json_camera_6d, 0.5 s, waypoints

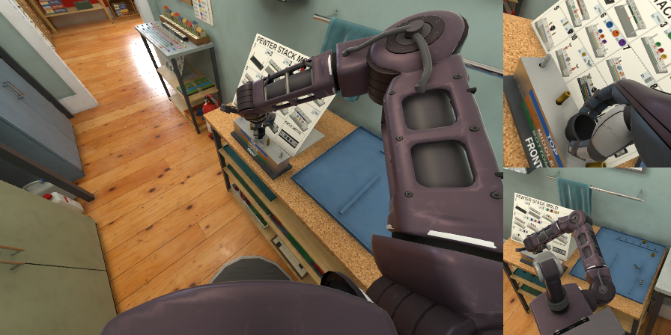R 26 -127 580, 0 57 82, 41 -75 52, 34, tips 12 15 105, 20 62 106, 5 63 106, -8 35 47, -18 35 43. Base. Camera 507, 0 -57 -82
{"arm": {"position": [0.026, -0.127, 0.580], "rotation": [-0.914, -0.331, 0.233, 0.405, -0.750, 0.522], "gripper": 0.034, "thumb": [0.012, 0.015, 0.105], "index": [0.020, 0.062, 0.106], "middle": [0.005, 0.063, 0.106], "ring": [-0.008, 0.035, 0.047], "little": [-0.018, 0.035, 0.043]}, "base": [0.000, 0.000, 0.000]}

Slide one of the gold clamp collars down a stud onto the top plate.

{"arm": {"position": [0.026, -0.126, 0.581], "rotation": [-0.916, -0.328, 0.232, 0.402, -0.749, 0.526], "gripper": 0.046, "thumb": [0.013, 0.010, 0.105], "index": [0.020, 0.069, 0.106], "middle": [0.005, 0.068, 0.106], "ring": [-0.008, 0.035, 0.051], "little": [-0.018, 0.034, 0.048]}, "base": [0.000, 0.000, 0.000]}
